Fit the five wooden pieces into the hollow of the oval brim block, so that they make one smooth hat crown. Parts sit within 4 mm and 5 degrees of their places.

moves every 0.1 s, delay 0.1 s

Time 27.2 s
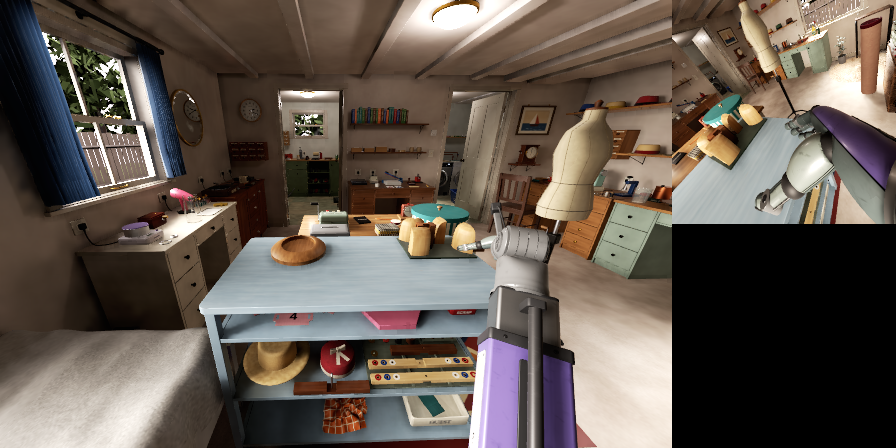C520 R596576395476550583597511521093t515490622i521603619m504605623r487605619l472601598e572567328 E490520

hold
E500510
E499535
E497567
E496591
E496598
E497582
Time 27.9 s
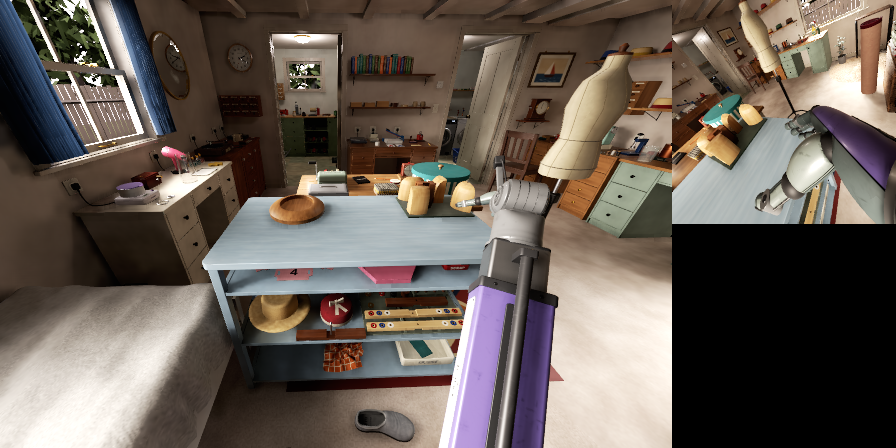C536 R594569397475550583597511523093t515490622i521603619m504605623r487605619l472601598e571560330 E489535

hold
hold
hold
hold
hold
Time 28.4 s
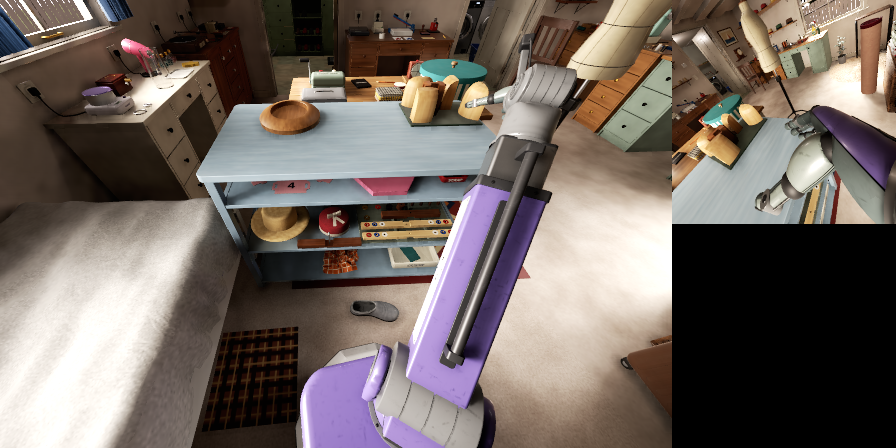C549 R592564399474550582596511524093t515490622i521603619m504605623r487605619l472601598e569554332 E488549

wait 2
R500499500
R500497500
R500492500e500492500
R500487499e500488500
R500483499e500483500
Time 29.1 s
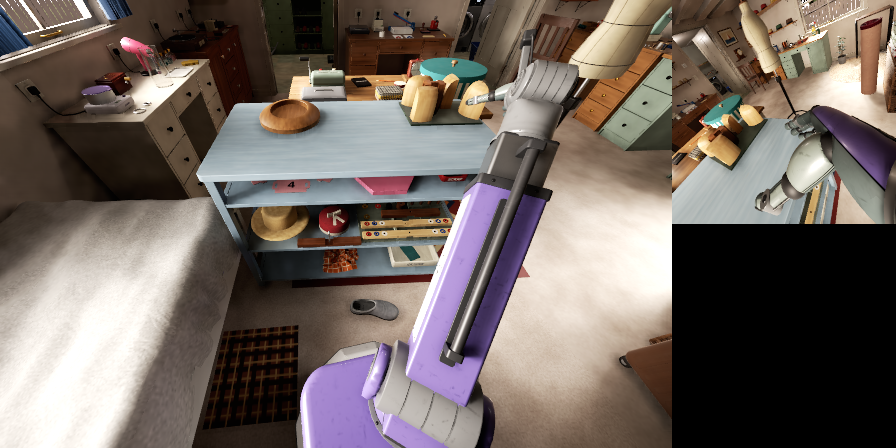C549 R592563399474550582596511524093t515490622i521603619m504605623r487605619l472601598e569554332 E488549

R500480500e500480500
R500475500e500475500
R500471500e500472500
R500473500e500474501
R500476500e500477501
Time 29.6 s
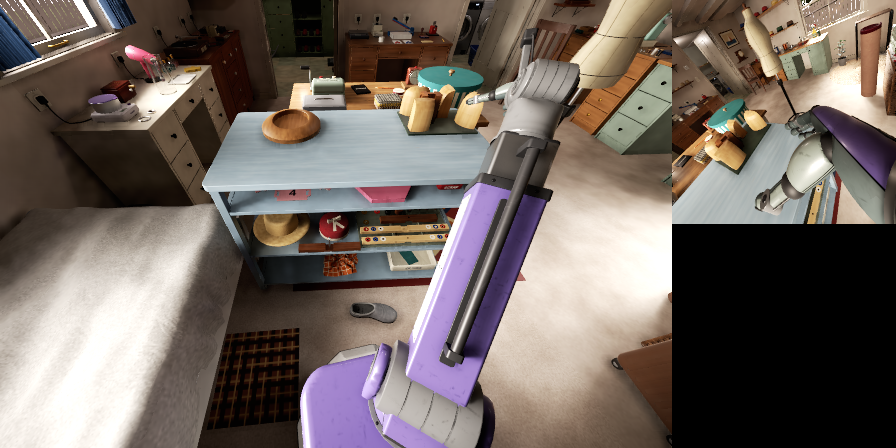C549 R592562400474550582596511524093t515490622i521603619m504605623r487605619l472601598e570554333 E488549

R500476500e500477500
R500481499e500481500
R500479499e501480499
R500478500e501479500
R500479500e500479500
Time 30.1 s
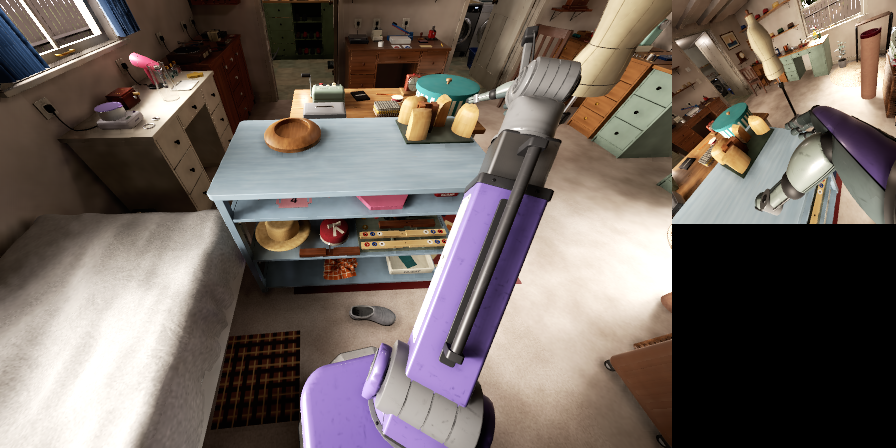C549 R592562399474550582596511524093t515490622i521603619m504605623r487605619l472601598e570552333 E488549

R500479500e500479500
R500477499e500477500
R500475500e501476500
R500478500e500478500
R500477500e500477500
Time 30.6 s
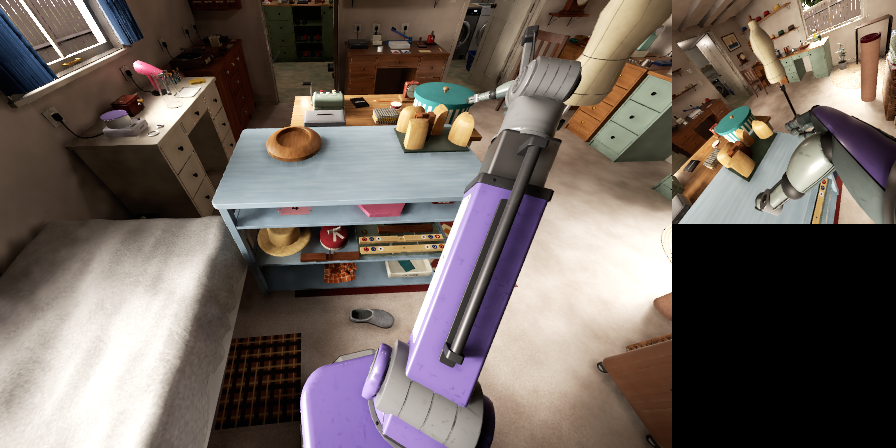C549 R592562400474550582596511524093t515490622i521603619m504605623r487605619l472601598e570552333 E488549

R500478499e500478500
R500477499e500477500
R500476500e500476500
R500475500e500475500
R500476500e500476500
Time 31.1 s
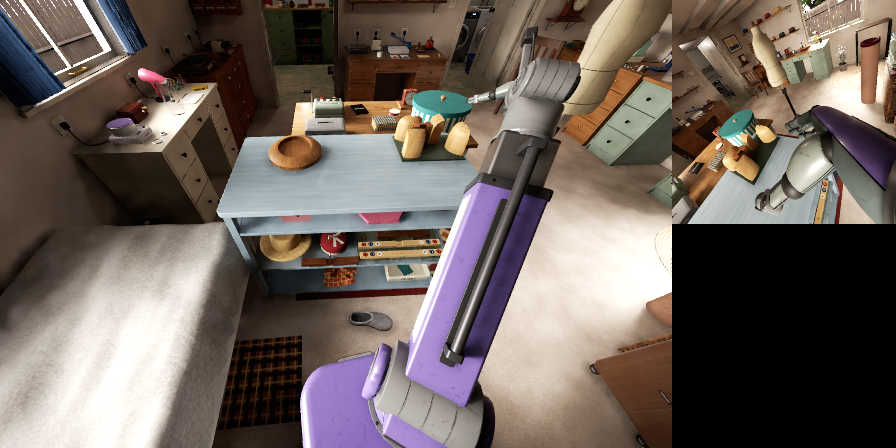C549 R592562399474550582596511524093t515490622i521603619m504605623r487605619l472601598e569553332 E488549

R500476500e501476499
R500475500e501476500
R500477500e500477500
R500479499e500479500
R500481499e500481499
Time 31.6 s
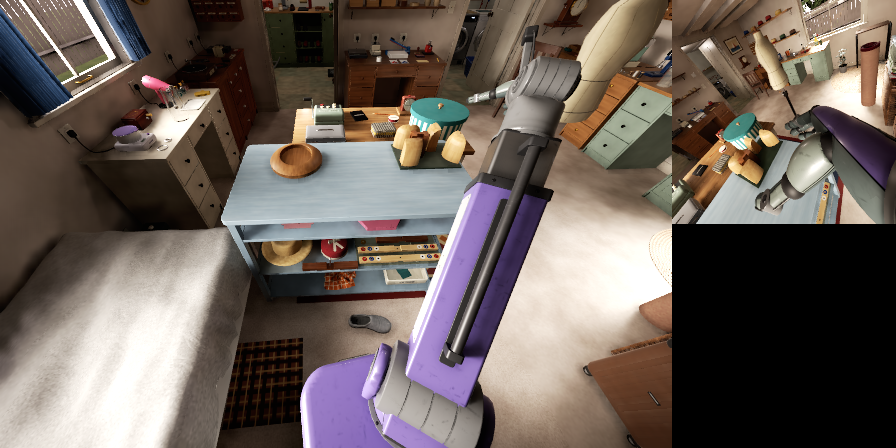C549 R592562399474550582596511524093t515490622i521603619m504605623r487605619l472601598e569553332 E488549

R500485500e500485500
R500490500
R500495500e500495500
hold
hold
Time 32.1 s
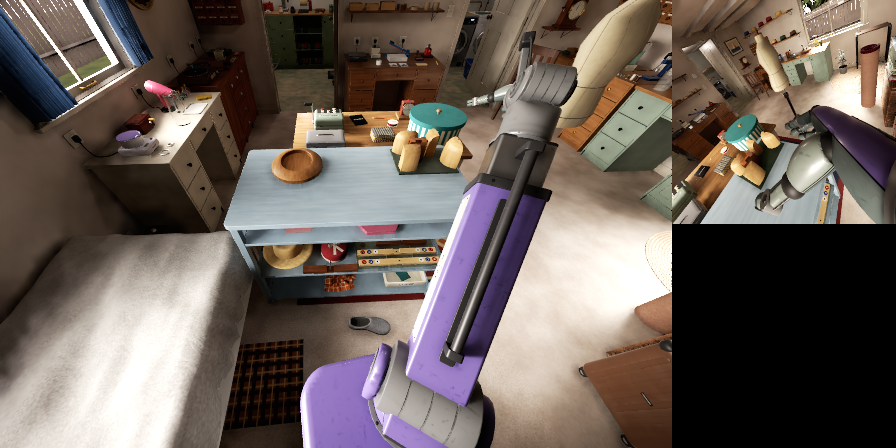C549 R592564399474550582596511524093t515490622i521603619m504605623r487605619l472601598e569555332 E488549

hold
hold
B500499500
B500495502
B501489506
R502499500 B502481510
